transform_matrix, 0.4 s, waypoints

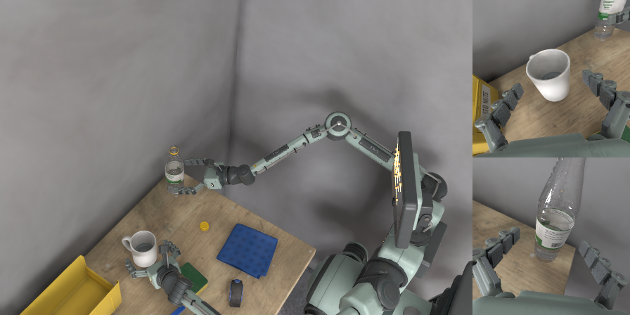R 815 119 74, 88 32 -34, 34 -94 -1, 116. L 717 412 66, 81 -36 -47, -40 -92 0, 116. Camera 139 961 1402, 32 -58 -75, -84 -55 7
right matrix: 0.322 0.339 0.884 0.815 0.111 -0.941 0.320 0.119 0.940 -0.005 -0.341 0.074; gripper: 0.116
left matrix: 0.427 -0.402 0.810 0.717 -0.187 -0.916 -0.356 0.412 0.885 0.001 -0.466 0.066; gripper: 0.116

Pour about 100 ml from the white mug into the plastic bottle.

right matrix: 0.323 0.341 0.883 0.761 0.112 -0.940 0.322 0.099 0.940 -0.005 -0.342 0.096
left matrix: 0.428 -0.411 0.805 0.662 -0.190 -0.912 -0.365 0.436 0.884 0.003 -0.468 0.116
